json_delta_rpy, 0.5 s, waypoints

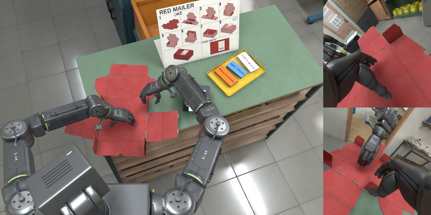R 561 -132 107, -19 4 -98, 5 100 3, 36, tips 13 16 104, 18 64 105, 4 65 105, -10 67 103, -23 69 92. L 478 -1 43, -1 4 -100, -10 99 4, 81, tips 13 11 103, 18 -89 104, 3 -89 105, -11 -90 103, -24 -88 86. Base. Camera -29 -146 1246, 44 -3 -90, -1 -100 2

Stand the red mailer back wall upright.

{"right": {"position": {"x": 13.7, "y": 14.0, "z": -17.6}, "rotation": {"roll": -1.2, "pitch": 1.2, "yaw": 1.0}, "grip": 0.49, "thumb": {"thumb_x": 0.0, "thumb_y": -2.1, "thumb_z": 0.1}, "index": {"index_x": 0.0, "index_y": 1.6, "index_z": 0.6}, "middle": {"middle_x": 0.0, "middle_y": 1.5, "middle_z": 0.2}, "ring": {"ring_x": 0.0, "ring_y": 0.5, "ring_z": -0.1}, "little": {"little_x": 0.1, "little_y": -0.8, "little_z": 0.0}}, "left": {"position": {"x": -0.2, "y": 0.6, "z": -13.4}, "rotation": {"roll": 0.0, "pitch": -0.1, "yaw": 0.0}, "thumb": {"thumb_x": 0.1, "thumb_y": -0.2, "thumb_z": -0.2}, "index": {"index_x": -0.7, "index_y": 1.2, "index_z": 0.5}, "middle": {"middle_x": 0.1, "middle_y": 0.7, "middle_z": 0.1}, "ring": {"ring_x": -0.1, "ring_y": -0.2, "ring_z": 0.0}, "little": {"little_x": 0.0, "little_y": 0.3, "little_z": 0.1}}, "base": {"forward": 0.1, "left": 0.6, "turn_left": 0.0}}
